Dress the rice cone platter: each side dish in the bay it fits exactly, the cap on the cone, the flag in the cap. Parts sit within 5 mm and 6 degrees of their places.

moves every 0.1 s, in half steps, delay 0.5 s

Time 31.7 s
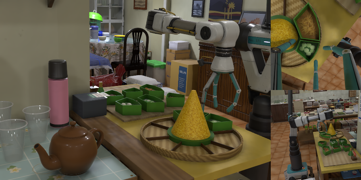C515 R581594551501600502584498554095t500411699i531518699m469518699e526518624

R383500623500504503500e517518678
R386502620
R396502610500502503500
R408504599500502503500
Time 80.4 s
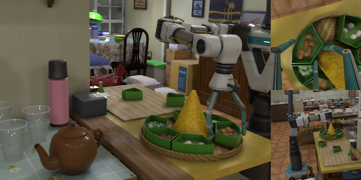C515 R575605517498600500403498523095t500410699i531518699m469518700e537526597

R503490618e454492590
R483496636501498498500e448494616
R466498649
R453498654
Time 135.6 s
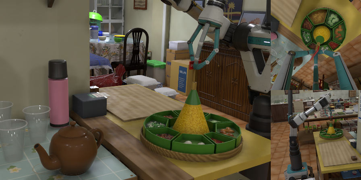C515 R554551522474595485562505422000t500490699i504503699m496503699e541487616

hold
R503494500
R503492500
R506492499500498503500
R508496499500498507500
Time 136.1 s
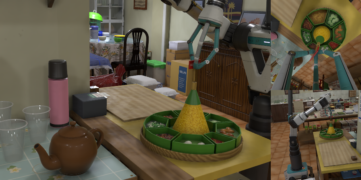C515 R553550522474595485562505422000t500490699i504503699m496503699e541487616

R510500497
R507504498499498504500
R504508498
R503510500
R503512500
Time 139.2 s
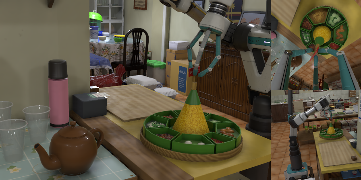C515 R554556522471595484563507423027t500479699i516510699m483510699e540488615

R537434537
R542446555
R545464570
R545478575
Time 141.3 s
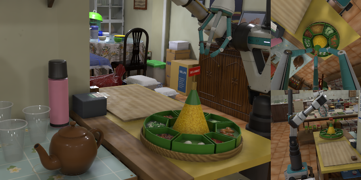C515 R566541540471595484563507423028t500479699i517510699m482510699e542479627

done
